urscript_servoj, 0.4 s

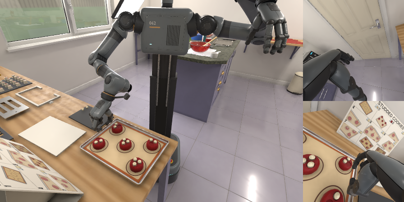R joints 14 43 -42 109 5 -82 84, 542 -239 62, 0 1 -100, 84 -54 -1, 14, tips 17 25 107, 26 68 109, 6 43 75, -13 40 66. L joints 1 80 33 137 77 -99 53, 440 358 445, 0 -2 -100, -97 -24 1, 96, tips 17 13 122, 29 -106 123, 6 -107 125, -18 -107 121. Torso joints 803. Base. Camera 1081 56 572, -84 -11 -53, -14 99 2
servoj([0.2476, 0.7580, -0.7356, 1.8987, 0.0832, -1.4259, 1.4622]) # right
rq_move(217) # right
set_thumb([0.017, 0.025, 0.107]) # right
set_index([0.026, 0.068, 0.109]) # right
set_middle([0.006, 0.043, 0.075]) # right
set_ring([-0.013, 0.040, 0.066]) # right
servoj([0.0157, 1.4002, 0.5764, 2.3974, 1.3414, -1.7334, 0.9250]) # left
rq_move(0) # left
set_thumb([0.017, 0.013, 0.122]) # left
set_index([0.029, -0.106, 0.123]) # left
set_middle([0.006, -0.107, 0.125]) # left
set_ring([-0.018, -0.107, 0.121]) # left
set_torso([0.803])
set_base([0.000, 0.000, 0.0000])

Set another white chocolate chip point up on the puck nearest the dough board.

servoj([-0.0480, 0.9449, -0.5994, 2.1214, 0.0618, -1.3807, 1.5248]) # right
set_thumb([0.017, 0.024, 0.107]) # right
set_middle([0.006, 0.044, 0.074]) # right
